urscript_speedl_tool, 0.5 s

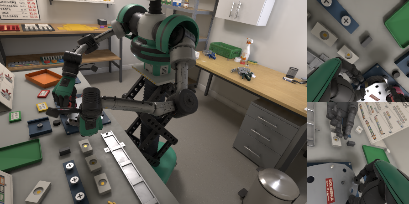R -320 480 692, 0 100 1, -12 1 -99, 24, tips 15 22 124, 14 78 126, 7 44 74, -10 40 66, -21 39 59. L -227 449 576, -43 35 83, -17 -94 31, 14, tips 15 -32 125, 24 -61 125, 6 -61 125, -10 -40 66, -22 -39 59. Base. Camera 537, 5 51 86, 100 -10 0

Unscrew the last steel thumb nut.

speedl(in_tool([0.001, 0.029, -0.001, 0.00, 0.00, 0.24]), a=5) # right
rq_move(202) # right
set_thumb([0.000, 0.000, 0.000]) # right
set_index([0.000, -0.003, 0.000]) # right
set_middle([0.000, 0.000, 0.000]) # right
set_ring([0.000, 0.000, 0.000]) # right
set_little([0.000, 0.000, 0.000]) # right
speedl(in_tool([0.000, 0.000, 0.000, 0.00, 0.00, 0.00]), a=5) # left
rq_move(217) # left
set_thumb([0.000, 0.000, 0.000]) # left
set_index([0.000, 0.000, 0.000]) # left
set_middle([0.000, 0.000, 0.000]) # left
set_ring([0.000, 0.000, 0.000]) # left
set_little([0.000, 0.000, 0.000]) # left
set_base([0.000, 0.000, 0.000])
